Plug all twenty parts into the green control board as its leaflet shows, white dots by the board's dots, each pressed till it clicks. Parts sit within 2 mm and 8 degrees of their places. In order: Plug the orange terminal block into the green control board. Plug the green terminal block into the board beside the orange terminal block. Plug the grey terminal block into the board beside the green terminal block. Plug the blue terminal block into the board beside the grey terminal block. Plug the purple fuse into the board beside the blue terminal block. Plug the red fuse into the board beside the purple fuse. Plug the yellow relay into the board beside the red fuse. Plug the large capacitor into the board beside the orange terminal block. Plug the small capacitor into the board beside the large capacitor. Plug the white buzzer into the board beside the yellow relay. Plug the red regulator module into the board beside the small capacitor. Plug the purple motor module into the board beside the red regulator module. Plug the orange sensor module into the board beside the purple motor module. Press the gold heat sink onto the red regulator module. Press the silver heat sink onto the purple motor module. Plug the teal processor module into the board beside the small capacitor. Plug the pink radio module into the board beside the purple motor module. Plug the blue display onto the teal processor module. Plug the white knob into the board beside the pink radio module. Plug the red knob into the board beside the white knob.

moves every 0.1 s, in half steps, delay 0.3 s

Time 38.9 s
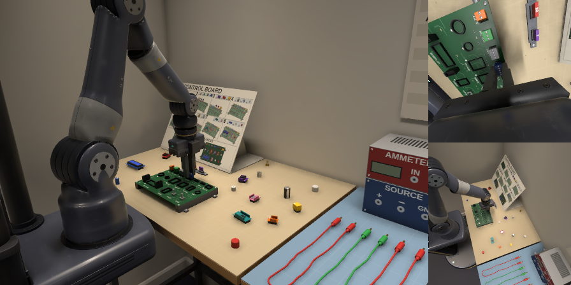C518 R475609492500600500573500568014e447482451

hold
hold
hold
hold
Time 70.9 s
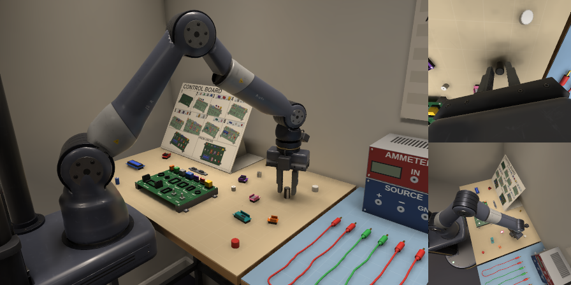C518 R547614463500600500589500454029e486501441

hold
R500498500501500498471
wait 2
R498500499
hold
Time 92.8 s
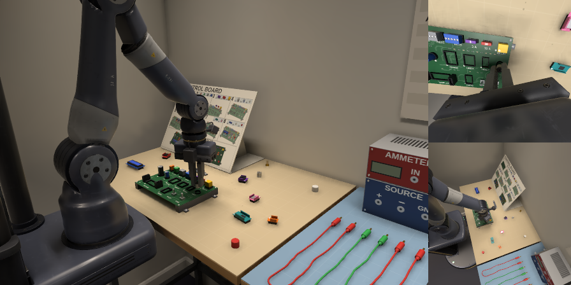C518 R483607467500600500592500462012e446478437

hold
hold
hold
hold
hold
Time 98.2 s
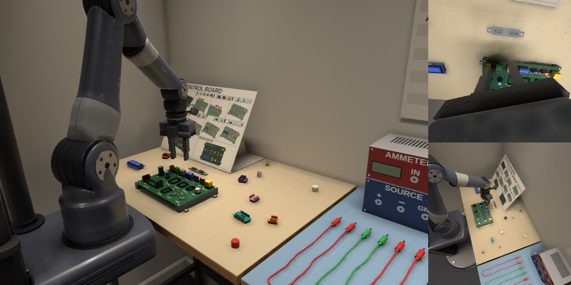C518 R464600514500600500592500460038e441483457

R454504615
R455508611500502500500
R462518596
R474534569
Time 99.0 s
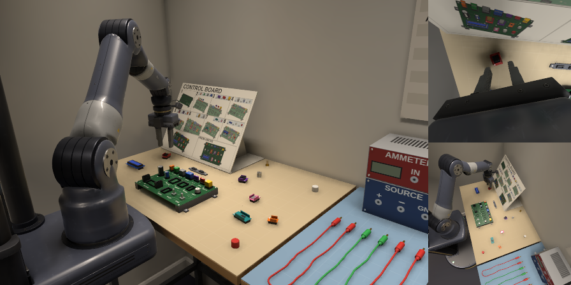C518 R448607556500600499590499457038e436503485

hold
hold
hold
hold
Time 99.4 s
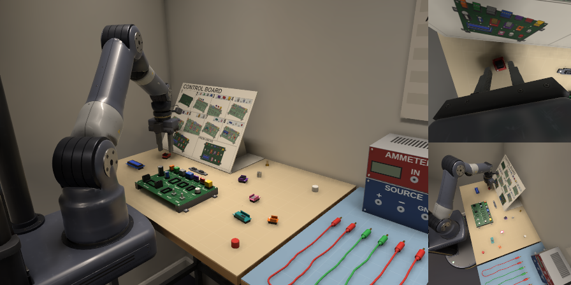C518 R448610556500600499591500457038e436504486

R500510500
R500520500502498501500
R500522497
R501516496500498500500
R501510498
hold
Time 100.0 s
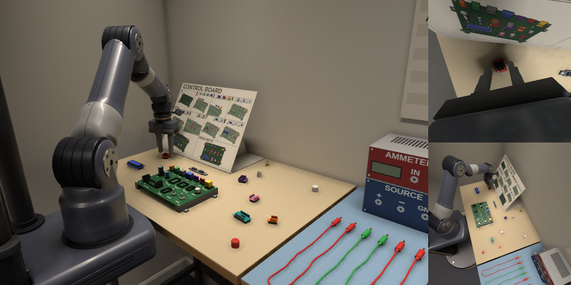C518 R448613556499600500591501458038e437505488

hold
hold
hold
hold
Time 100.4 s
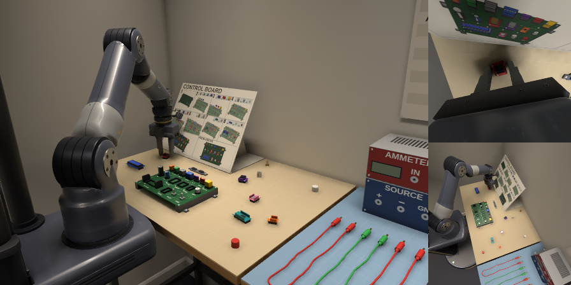C518 R448615556500600500591500459038e437506488

R500498497
R498496496
hold
R500498497
hold
hold
R500498497500500500462
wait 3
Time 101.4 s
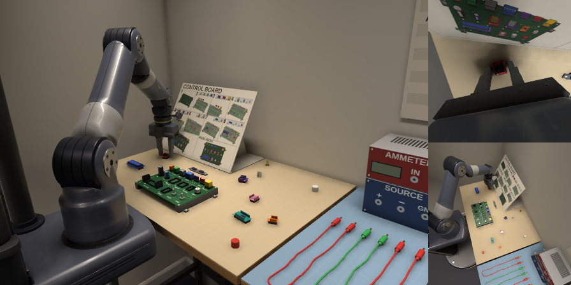C518 R448615556500600500591500459038e437506488

hold
hold
R501496498
R501484498
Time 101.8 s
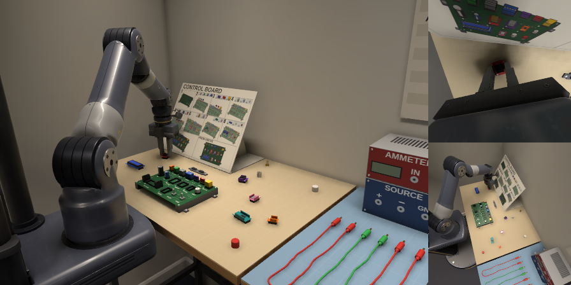C518 R447615556500600500591500459025e437506488

R501466496
R503436484501504498500
R507418467500510500500
R515428435500514500500
R522456404500518500500
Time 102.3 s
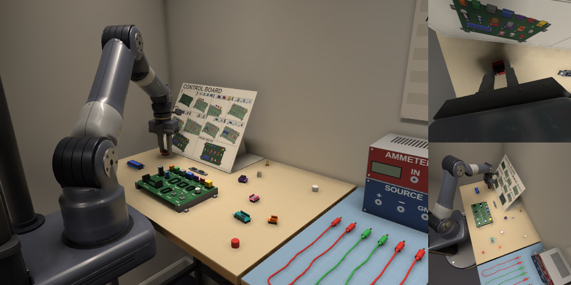C518 R448608555500600500591500458025e436502485

R526478384500520500500
R528492378500520500500
R529498376500518500500
R529498376497518500500
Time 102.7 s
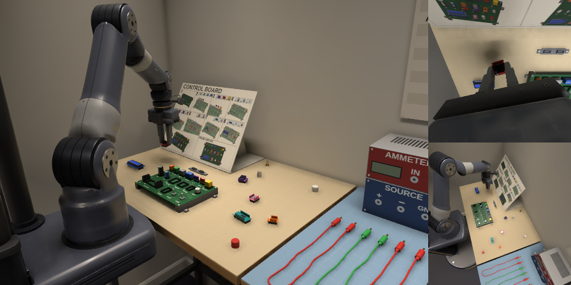C518 R452597537500600501585500447025e437489469

R528500378497520500500
R528502381498520499500
R526506387500518500500
R523514400500514500500
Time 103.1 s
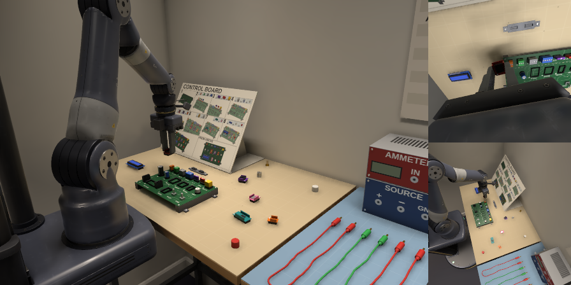C518 R458597511500600500576500435025e437481452

R517532429498510499500
R510544459
R505540481
R502526494500500500500
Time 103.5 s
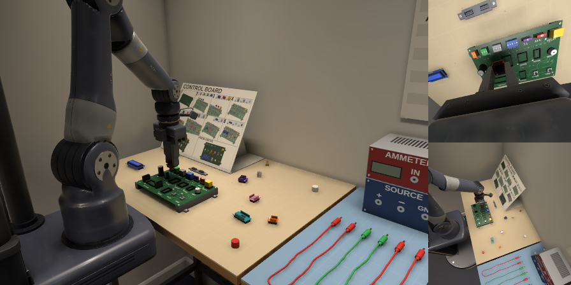C518 R463601490500600501569501427025e437477441

R500512500
hold
hold
hold
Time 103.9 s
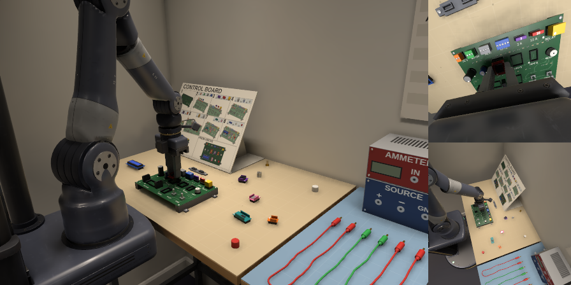C518 R463607488500600500568500427025e440479445

hold
hold
R502500501
hold
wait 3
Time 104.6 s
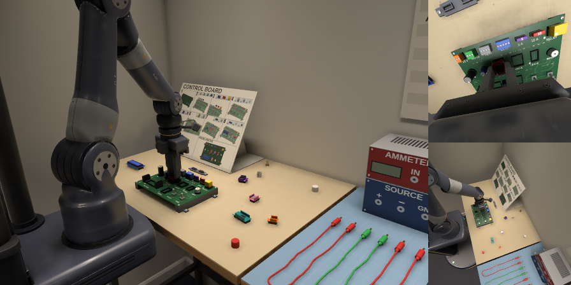C518 R464607488500600500568500427025e440479445

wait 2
R500502497
R500504497
R500506497
R500506497
R500506497
R500506500
R500504500
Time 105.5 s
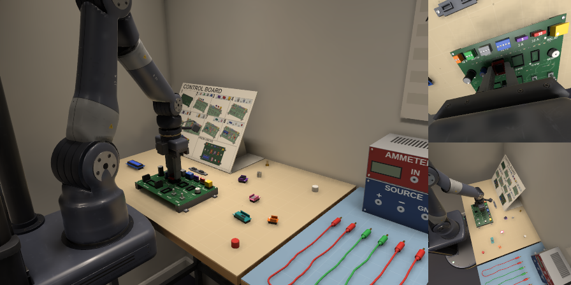C518 R463608488500600500568500427025e440479446

hold
hold
R501508498
R501516498
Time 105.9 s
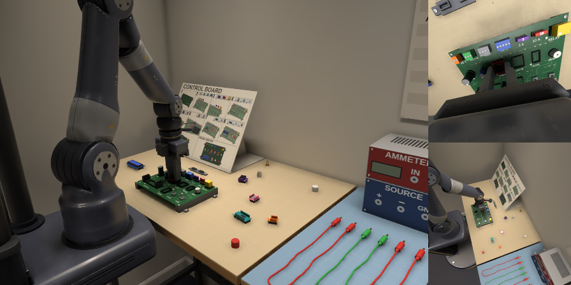C518 R463609488500600500568500427025e441480447

R501522498
R500528500
hold
R500524500
R500514500
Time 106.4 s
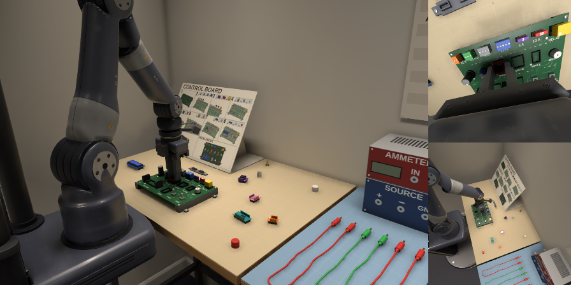C518 R464609488500600500568500427025e441480448

R500502500
R500500500
hold
hold
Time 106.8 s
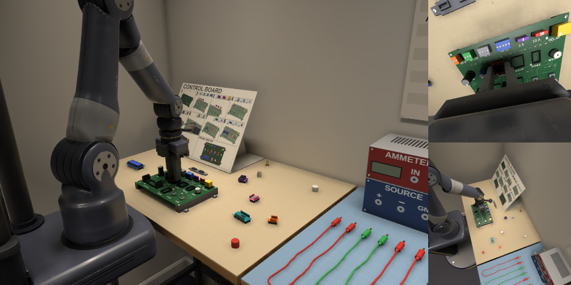C518 R464609488500600500568500427025e441480447

hold
hold
R500500500500500500513
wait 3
R500490497
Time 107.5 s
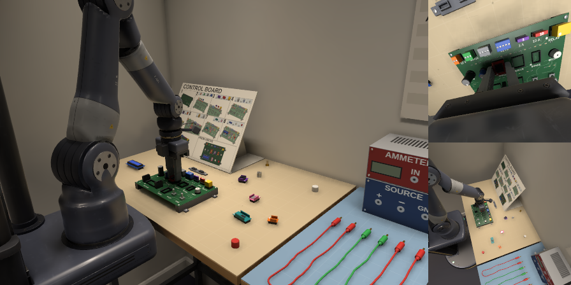C518 R463609488500600500568500427036e441480447

R500476497
R518468500501488498500
R551470504500468500500
R573478506500446500500
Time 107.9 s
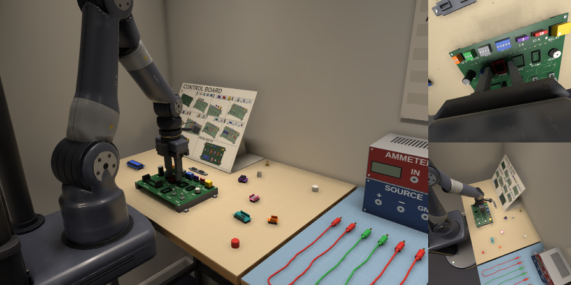C518 R463607488500600500568500427038e440479445

R577490507500428500500
R577496507500416500500
R577500507500414500500
R575500507500414500500
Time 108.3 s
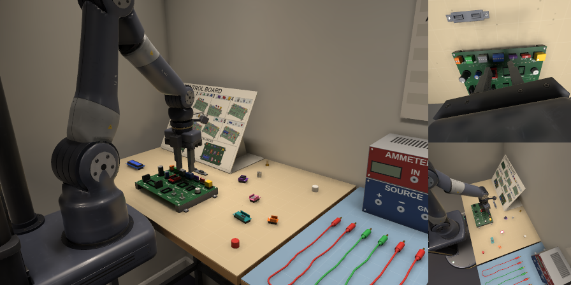C518 R477602489500600500590500456038e444479444

R575500507501414498500
R576500505501414498500
R576500505500414497500
R575502507500414497500
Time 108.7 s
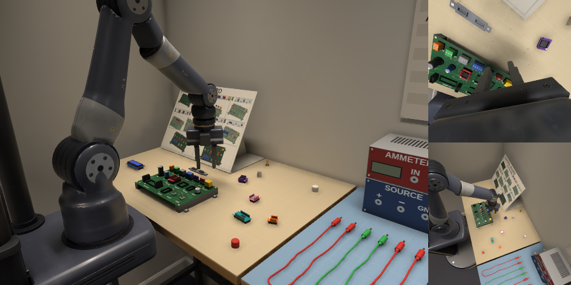C518 R493602491499600500598501519038e452483448

R575506507500416500500
R567516506500428500500
R554528503501446498500
R534530502501468498500
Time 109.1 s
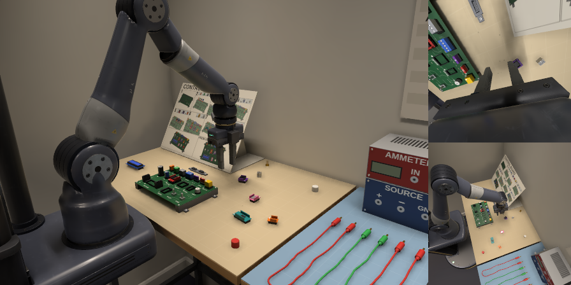C518 R510603493499600500568501574038e462488451

R516526500
R504518498
hold
hold
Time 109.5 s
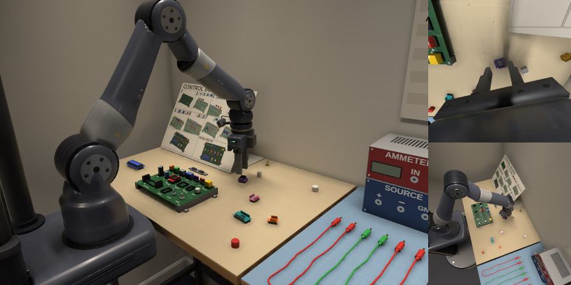C518 R518609493499600500545500589038e469493454

hold
hold
hold
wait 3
R498498499
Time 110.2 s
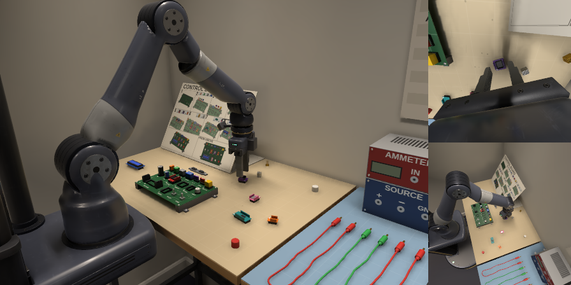C518 R518610493500600500546500589038e469494455

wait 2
R498500499
R498502499
R498510499
R498518499
R498520499
R500518497
R500510497
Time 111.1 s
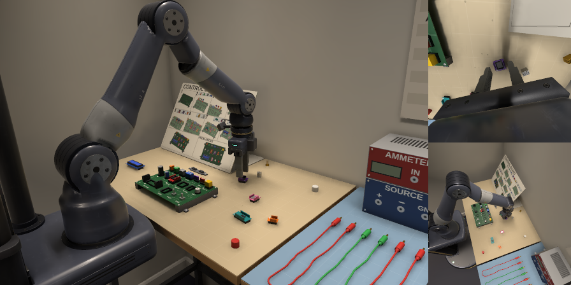C518 R518612493500600500546500589038e470494455

hold
R500498500
hold
hold
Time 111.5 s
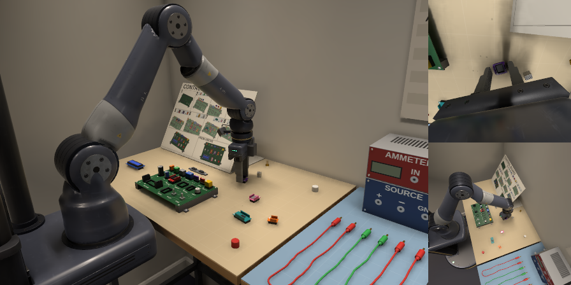C518 R518615493500600500546500589038e471496456

hold
R498500499500500500462
hold
hold
R500498497
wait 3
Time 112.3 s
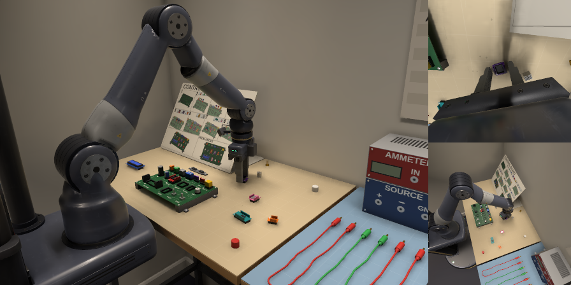C518 R518615493500600500546500589034e471496456

hold
R498490499
R498476499500502500500
R491458498500518500500
R479442493500542500500
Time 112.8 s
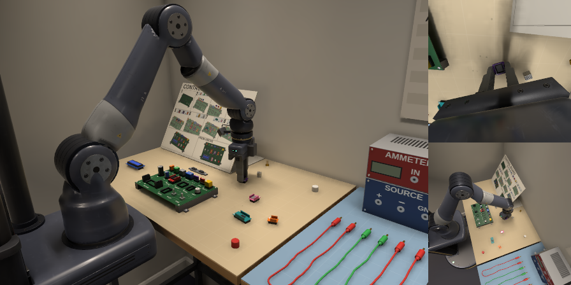C518 R518615493500600500546500589025e471495456

R462440487500562500500
R446454484500576500500
R433472481499582502500
R428488480499582502500
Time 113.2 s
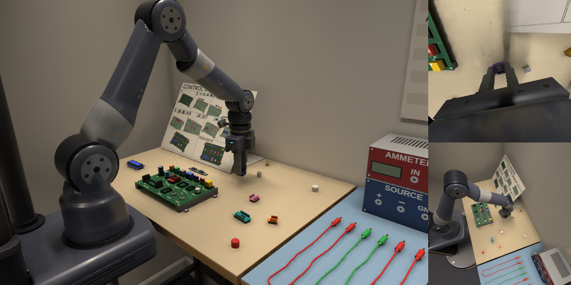C518 R515605493500600500564500577025e464489451

R427496479500582500500
R427498479500584500500
R425498477502584501500
R428500477502582501500
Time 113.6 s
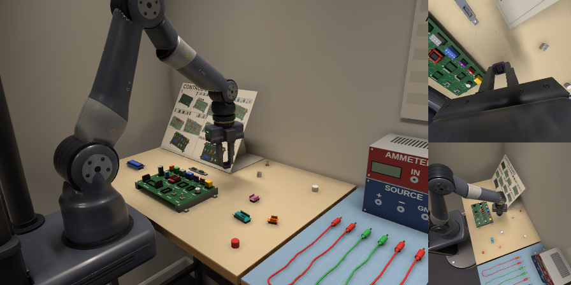C518 R501600489500600500596500527025e454483446

R427502479500582500500
R427506479499582502500
R434514479500570503500
R447524482502550501500
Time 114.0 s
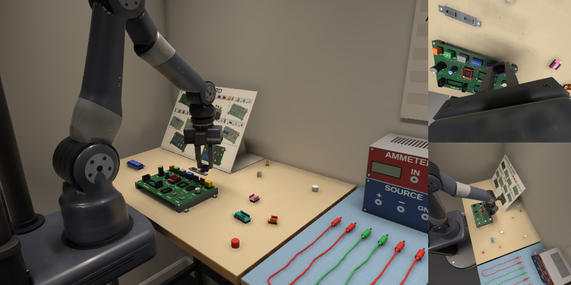C518 R485600484500600500594500466025e444479441

R465528489500528500500
R484526494
R496518499
hold
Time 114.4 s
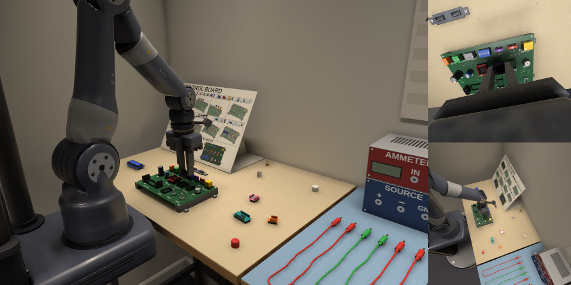C518 R472604480500600500570500429025e441478440

R501500498
hold
hold
hold
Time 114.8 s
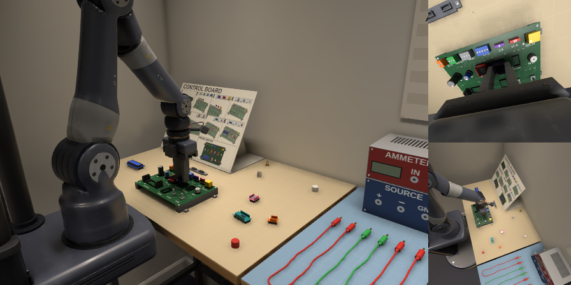C518 R471607480500600500569500427025e442478442

hold
R503500500
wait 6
R498502499500502500500
R498504499
R501506498
R501506498
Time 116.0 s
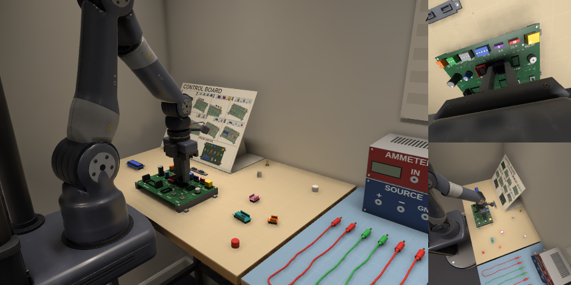C518 R471607480500600500568500427025e442478442

R500506500
R500506500
hold
hold
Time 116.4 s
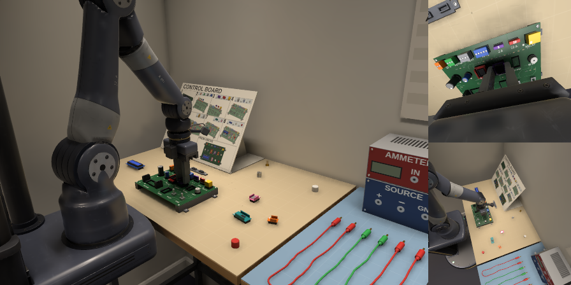C518 R471609480500600500568500427025e443479443

hold
R500508497
R500514497
R500522497
R500526497
R500528497
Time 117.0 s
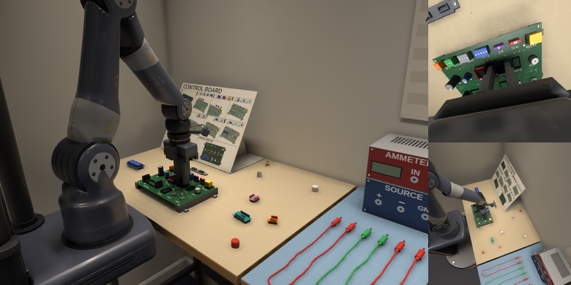C518 R471609480500600500568500427025e443479444

R498524499
R498514499
R498502499
R498500499
hold
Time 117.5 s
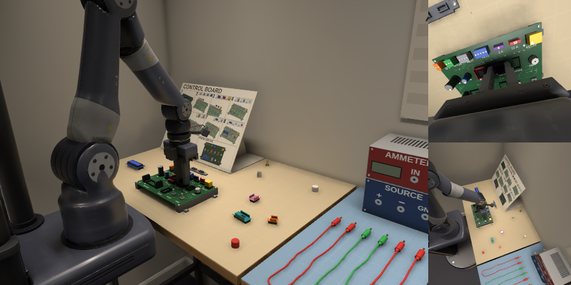C518 R471609480500600500568500427025e443479444

hold
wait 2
R498500499500500500510
R498500499500500500508
hold
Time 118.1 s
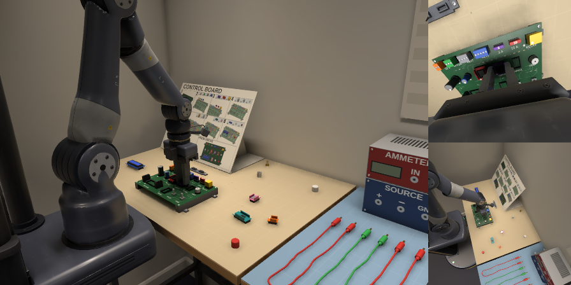C518 R471609480500600500568500427025e443479444

hold
R501490498
R501476498
R517468486502504501500
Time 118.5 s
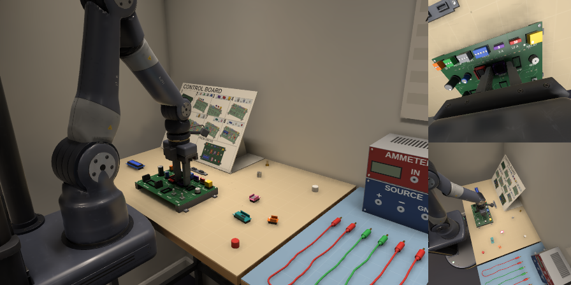C518 R471609480500600500568500427033e443479444

R546468463502514501500
R572478440500528500500
R587490429498542499500
R593496421498552499500
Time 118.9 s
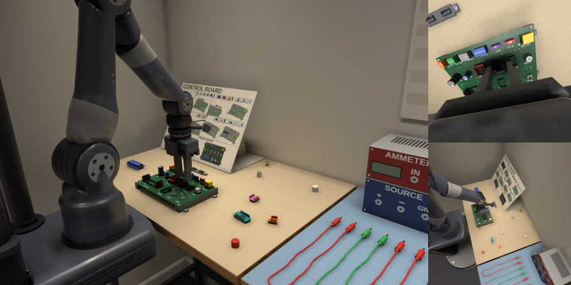C518 R475604477500600501564501423033e441477438

R596500421500556500500
R596500421500556500500
R596500421498556499500
R596500421498556499500
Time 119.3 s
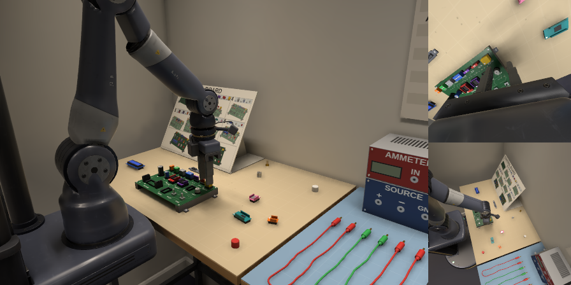C518 R495602461500600501534501406033e448478433

R596502421497556500500
R592504423497554500500
R583508431498548499500
R571518442500536497500
